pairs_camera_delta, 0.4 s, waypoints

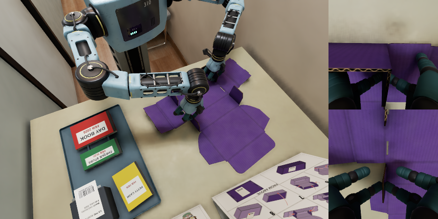R 108 21 712, 4 47 88, 83 -51 24, 39, tips 19 -28 112, 19 27 112, -19 7 121, -19 -7 121. L 247 -169 869, 4 48 88, 83 -51 24, 112, tips 18 68 131, 19 -67 131, -19 -6 121, -19 7 121. Base. Camera 706, -3 -47 -88

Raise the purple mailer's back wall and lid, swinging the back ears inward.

R: position x=-11 y=-14 z=+16 rotation rx=-0.1 ry=-0.3 rz=+0.3 grip=+1 thumb thumb_x=+0 thumb_y=+0 thumb_z=+0 index index_x=+0 index_y=+1 index_z=+0 middle middle_x=+0 middle_y=-10 middle_z=-6 ring ring_x=+0 ring_y=+11 ring_z=-6 | L: position x=+0 y=+3 z=+12 rotation rx=+0.5 ry=+0.6 rz=-0.4 grip=-8 thumb thumb_x=+0 thumb_y=-3 thumb_z=+1 index index_x=+0 index_y=+9 index_z=+4 middle middle_x=+0 middle_y=+10 middle_z=-6 ring ring_x=+0 ring_y=-11 ring_z=-6 | base forward=+0 left=+1 turn_left=+0.0
